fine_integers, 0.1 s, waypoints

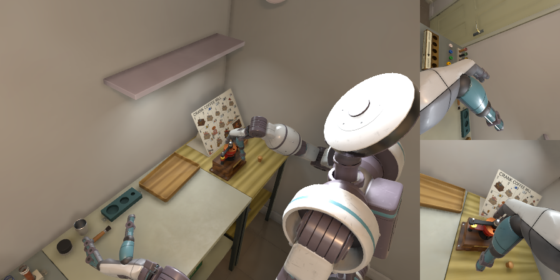R 611 -274 997, 0 0 -100, 94 -33 0, 89, tips 22 -14 152, 22 136 150, 9 54 93. L 540 542 1252, 88 -47 11, -47 -80 36, 119, tips 21 14 152, 30 -130 154, 6 -130 154. Base. Camera 37 754 2001, 46 -63 -63, -79 -62 4
61078,-27390,99659,25654,18126,89,8883,2172,-1412,15172,2188,13605,15017,878,5418,9278,54031,54212,125193,17603,-1091,17886,11900,2140,1352,15194,2993,-12957,15361,579,-13008,15449,0,0,0

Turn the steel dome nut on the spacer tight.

61670,-27871,99623,25655,18101,111,8619,2162,-1382,15217,2167,13012,15222,879,5428,9221,54042,54262,125209,17626,-1086,17894,11900,2135,1349,15194,2995,-12955,15362,579,-13005,15449,-47,1,8
